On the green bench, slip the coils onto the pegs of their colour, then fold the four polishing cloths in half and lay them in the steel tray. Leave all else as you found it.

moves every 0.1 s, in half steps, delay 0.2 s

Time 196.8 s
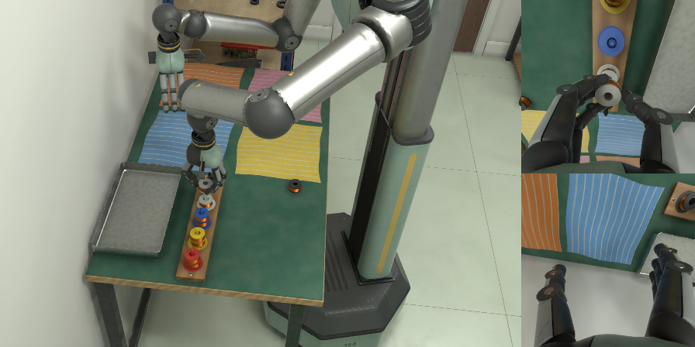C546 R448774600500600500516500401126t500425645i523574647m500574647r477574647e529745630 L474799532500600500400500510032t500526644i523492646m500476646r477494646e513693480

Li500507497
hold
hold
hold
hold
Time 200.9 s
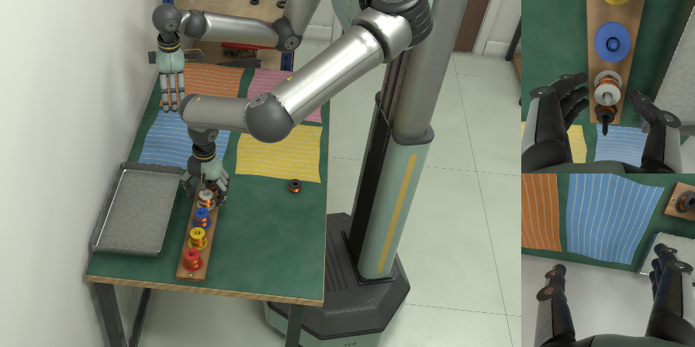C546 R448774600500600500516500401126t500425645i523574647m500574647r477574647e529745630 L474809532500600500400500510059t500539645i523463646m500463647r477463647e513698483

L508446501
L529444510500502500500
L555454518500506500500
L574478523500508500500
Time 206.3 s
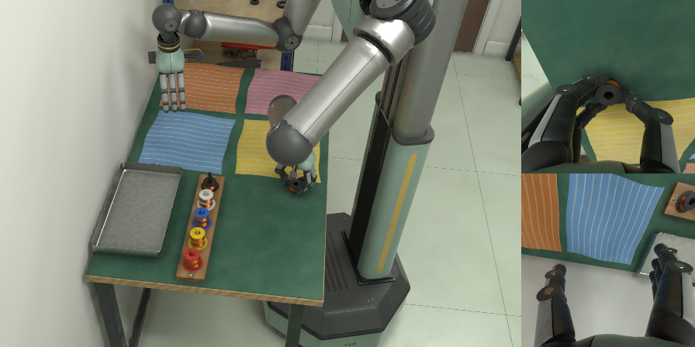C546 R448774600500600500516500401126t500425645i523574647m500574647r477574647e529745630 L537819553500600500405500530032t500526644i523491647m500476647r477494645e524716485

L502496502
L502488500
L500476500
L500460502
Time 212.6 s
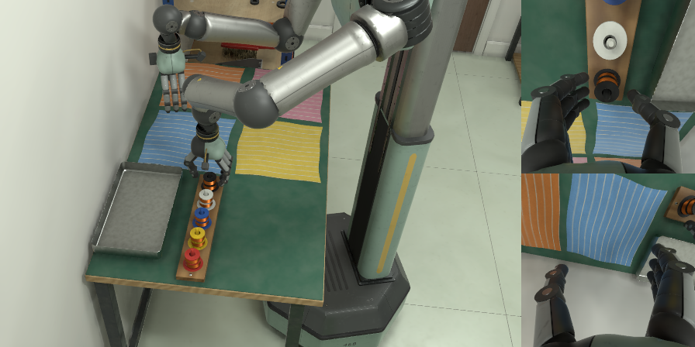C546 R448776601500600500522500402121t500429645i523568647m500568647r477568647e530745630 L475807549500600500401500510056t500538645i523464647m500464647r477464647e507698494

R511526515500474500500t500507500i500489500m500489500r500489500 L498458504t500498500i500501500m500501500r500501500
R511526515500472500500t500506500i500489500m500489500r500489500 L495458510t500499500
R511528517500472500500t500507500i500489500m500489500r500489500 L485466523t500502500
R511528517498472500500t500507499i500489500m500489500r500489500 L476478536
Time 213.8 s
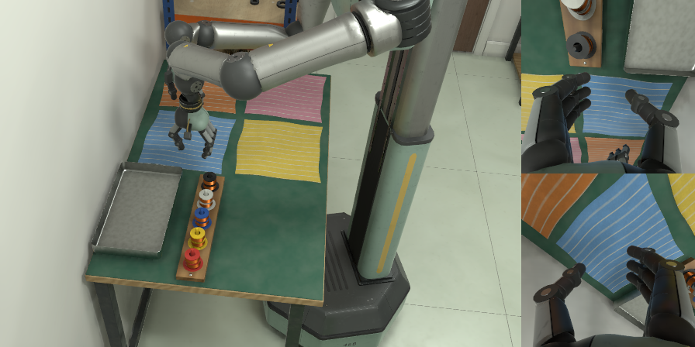C546 R454795612500600500576500435058t500459645i523535647m500535647r477535647e541749633 L462796567501600500401501512052t500536645i523466647m500466647r477466647e499693514

R511526515500472500500t500502500 L474514538
R511526515500472500500 L478520531500502500500
R511528515500472500500i500501500m500501500r500501500 L483526523
R511528515500472500500 L489530517
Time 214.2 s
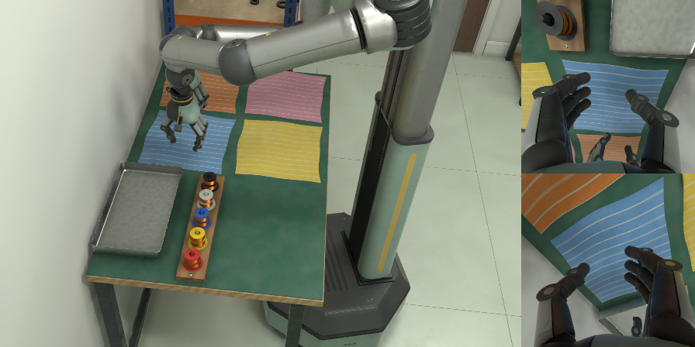C546 R456801615500600500589500454053t500463645i523533647m500533647r477533647e543749635 L456799576501600500401501514052t500536645i523466647m500466647r477466647e498695528

R511526515500474500500 L495532510
R509522513500476500500 L496530506
R509518511500478500500 L502526500
R509514509500482502500 L502520498
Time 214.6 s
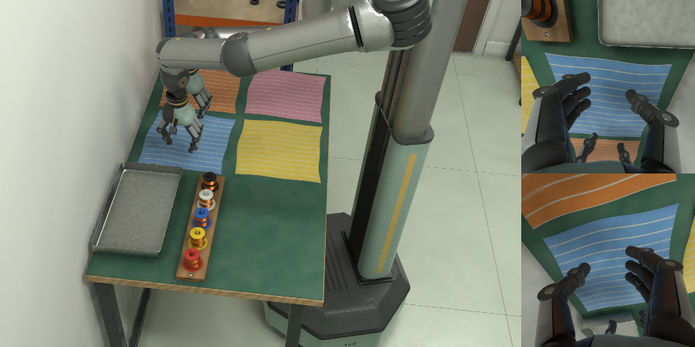C546 R458807618500600500596500471052t500464645i523534647m500534647r477534647e544750637 L453805579501600500401501514052t500536645i523466647m500466647r477466647e500698535

R506510506500488502500 L502514498
R504506502500494500500 L504508500
R502502500
hold
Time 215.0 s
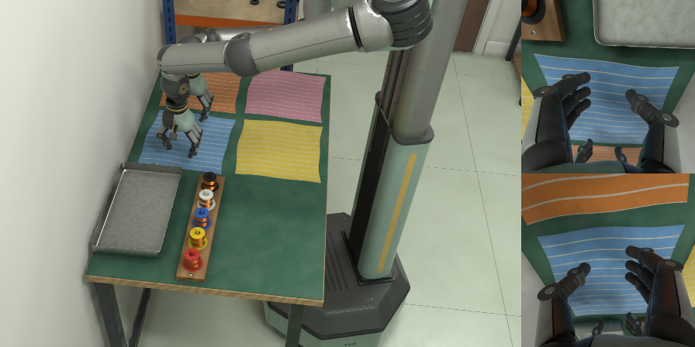C546 R459811621500600500599500485052t500464645i523534647m500534647r477534647e545750639 L453811579501600500401501514052t500536645i523466647m500466647r477466647e502701539

hold
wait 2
R504496498 L504496498
L504496496
R504498498
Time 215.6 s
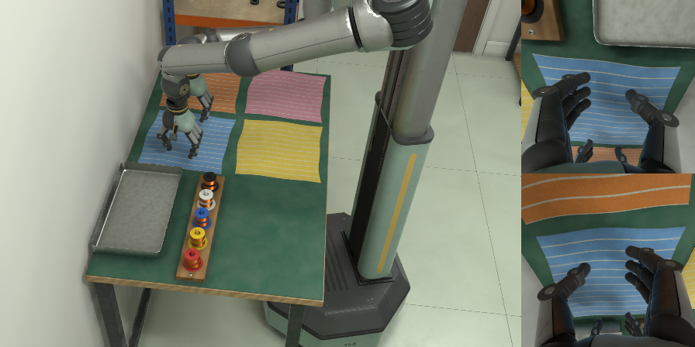C546 R459811621500600500599500485052t500464645i523534647m500534647r477534647e545750639 L453811579500600500401500514052t500536645i523466647m500466647r477466647e502701539

hold
hold
hold
R504504500 L504504500
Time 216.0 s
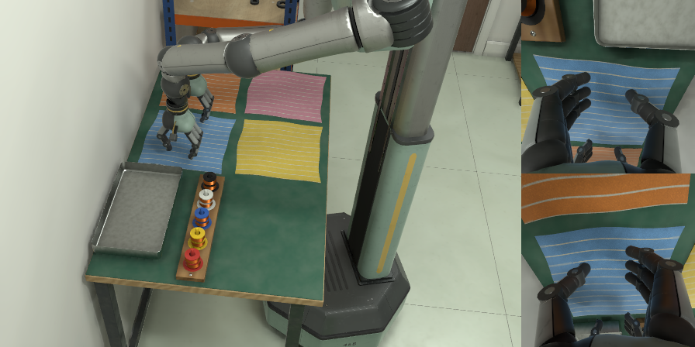C546 R459811621500600500599500485052t500464645i523534647m500534647r477534647e545750639 L453811579500600500401500514052t500536645i523466647m500466647r477466647e501701539

R504512502500498500500 L504512500
R504518502 L504516498
R504518502 L504516498
R504518502 L504518498500502502500
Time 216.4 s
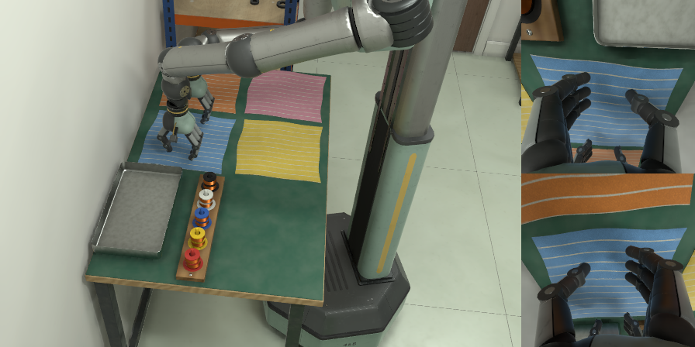C546 R460814621500600500599500486052t500464645i523534647m500534647r477534647e545750641 L453813579500600500401500514052t500536645i523466647m500466647r477466647e502702541

R506520502 L504518500
R506518500498500500500 L504514498
R504512500 L504512498
R502506502
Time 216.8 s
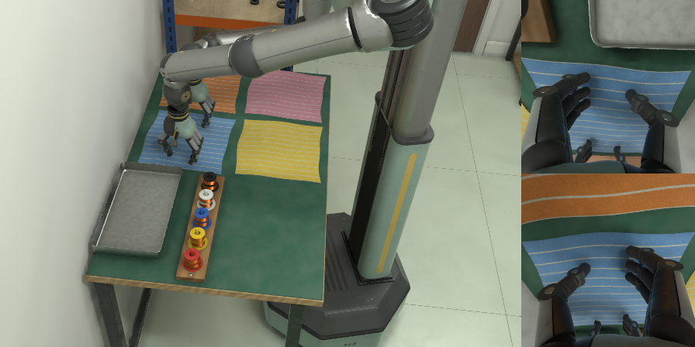C546 R460818621500600500599500486052t500464645i523534647m500534647r477534647e545750643 L453818579500600500401500515052t500536645i523466647m500466647r477466647e504705544

hold
L504498498
hold
hold
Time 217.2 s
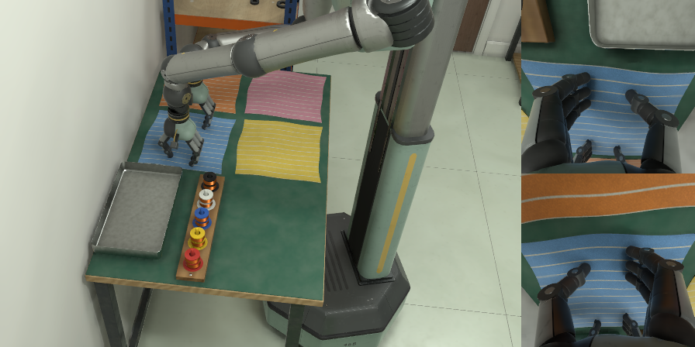C546 R460819621500600499599500486052t500464645i523534647m500534647r477534647e545750643 L453819579500600500401500515052t500536645i523466646m500466647r477466647e505705545

Rt500502500i500498500m500498500r500498500 Lt500498500i500502500m500502500r500502500
Rt500505500i500495500m500495500r500495500 Lt500495500i500505500m500505500r500505500
L502500498m500505500r500505500
Rt500505500m500495500r500495500 Lt500495500i500505500m500505500r500505500
Rt500505500i500495500m500495500r500495500 Lt500495500i500505500m500505500r500505500
Rt500505500i500495500m500495500r500495500 Lt500495500i500505500m500505500r500506500
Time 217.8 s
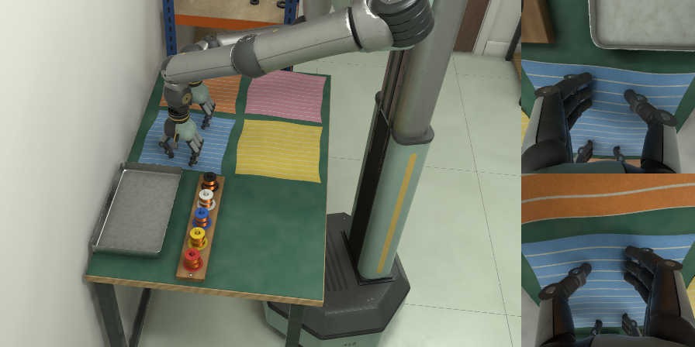C546 R460819621500600499599500486048t500466645i523532647m500531647r477531647e545750643 L453819579500600500401500515046t500533645i523469647m500469647r477469647e505705545

Rt500505500i500495500m500495500r500495500 Lt500495500i500505500m500506500
Rt500506500i500495500m500495500r500495500 Lt500495500i500505500m500506500r500506500
Ri500495500m500495500r500495500 Lt500495500i500505500m500506500r500506500
Rt500506500i500494500m500495500r500495500 Lt500495500i500505500m500506500r500506500
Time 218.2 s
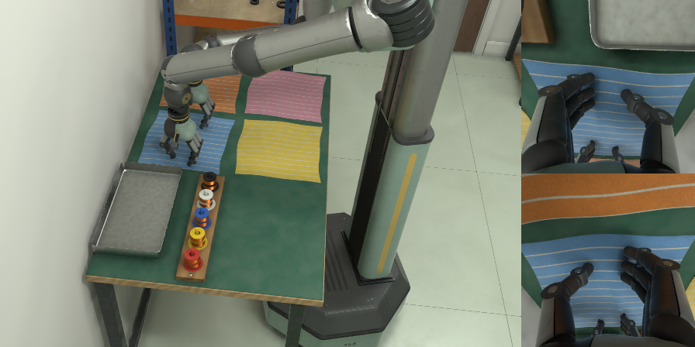C546 R460819622500600499599500486038t500469645i523530647m500525647r477525647e545750643 L453819579500600500401500515036t500527645i523473647m500473647r477473647e505705546

Rt500506500m500495500r500495500 Lt500495500i500505500m500506499r500507499
Rt500506500i500494500m500495500r500495500 Lt500495500i500505500m500507499r500507499
Rt500507499i500494499m500495500r500495500 Lt500495500i500505500m500506499r500507499
Rt500507499i500494499m500495500r500495500 Lt500495500i500506500m500505500r500506500
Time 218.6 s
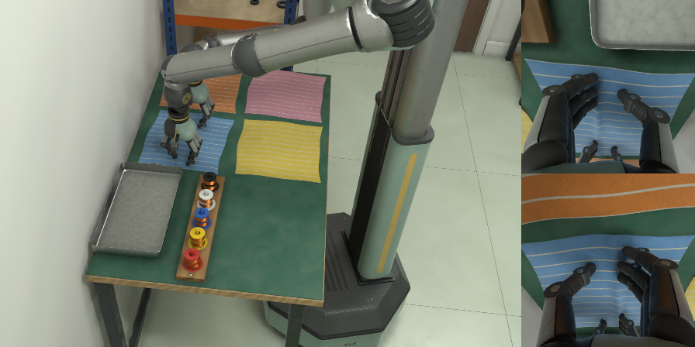C546 R460819622500600500599500486029t500473646i523527647m500520647r477519647e545750643 L453819579500600500401500515025t500522645i523478647m500478647r477479647e505705546

Rt500501499i500494499m500495500r500495500 Lt500495500m500505500r500505500
Ri500495500m500495500r500495500 Lt500495500i500507499m500505500r500505500
Ri500495500m500494500r500494500 Lt500495500i500501499m500506499r500506499
Ri500495500m500494500r500494500 Lt500495500m500506500r500506500
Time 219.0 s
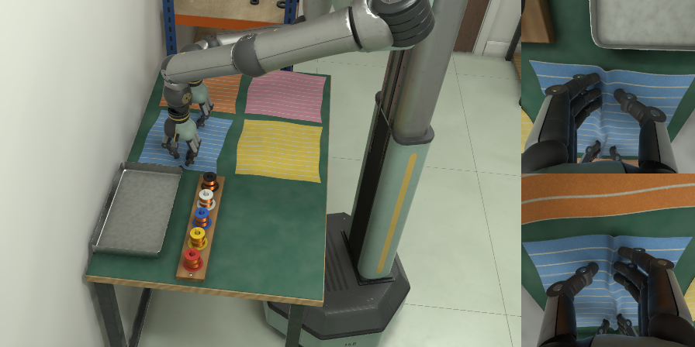C546 R460819622500600499599500486021t500476645i523521646m500514647r477513647e545750643 L453819579500600500401500515015t500516645i523481647m500483647r477484647e505705546

Ri500495500m500497500r500494500 Lt500495500m500506500r500505500
Ri500495500m500499499r500494499 Lt500495500m500505500r500505500
Ri500495500r500494499 L504502498t500495500m500506500r500505500
Ri500495500r500494499 Lt500495500m500501500r500505500
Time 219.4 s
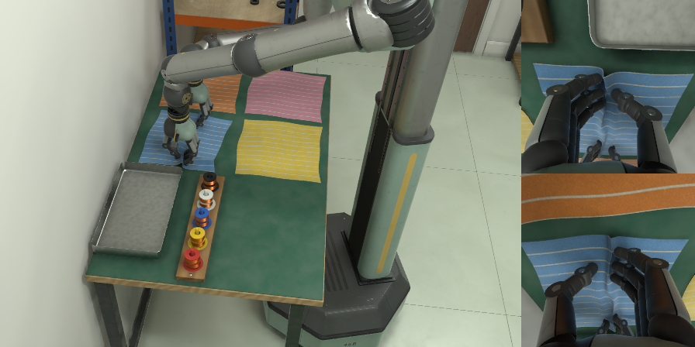C546 R461819621500600499599500486019t500475645i523517647m500512647r477508647e545750643 L453818579500600500401500515008t500513645i523482646m500487647r477489647e505705546

Ri500495500r500495500 Lt500495500r500505500
Rt500505499i500497499m500498499r500498499 Lt500494500m500498500r500506500
Rt500515495i500492496m500492497r500494496 Lt500494500r500506499
Rt500524490i500487494m500487495r500490494 Lt500495498i500502500m500504499r500504498
